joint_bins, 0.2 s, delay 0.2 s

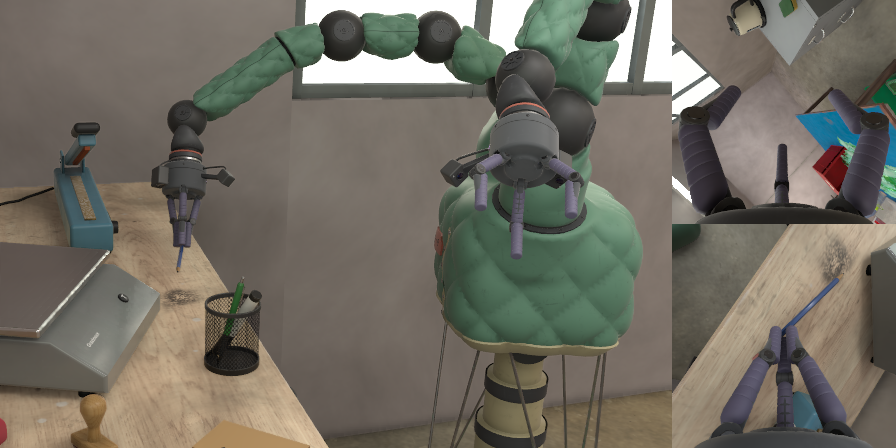R joints -4 62 19 47 17 54 -11, 673 34 927, -4 56 -83, -8 83 56, 8. L joints 62 -31 37 112 62 -23 33, 196 689 1192, 12 81 -57, -9 -57 -82, 102. Torso joints 307. Camera 445 1702 1516, -3 -95 -31, -100 2 5

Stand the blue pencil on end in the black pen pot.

115 97 143 149 134 101 87 0 128 128 128 128 128 128 128 254 128
